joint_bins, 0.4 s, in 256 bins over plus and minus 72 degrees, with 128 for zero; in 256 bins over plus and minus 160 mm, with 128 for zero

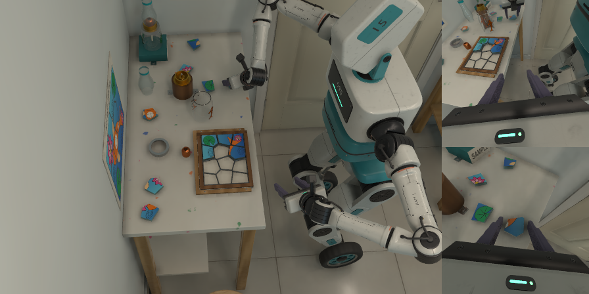R joints 99 47 -127 119 -121 96 152, 412 -376 824, 18 -63 -75, -96 -27 0, 69. L joints 26 90 -42 129 -56 45 -63, 338 183 907, 13 -75 -64, -99 -17 0, 65. Torso joints 322. Base. Camera 737 962 2433, -11 -53 -84, -98 18 2

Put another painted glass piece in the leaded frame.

129 129 128 129 129 129 127 81 128 128 128 128 128 128 128 129 128 128 128 128
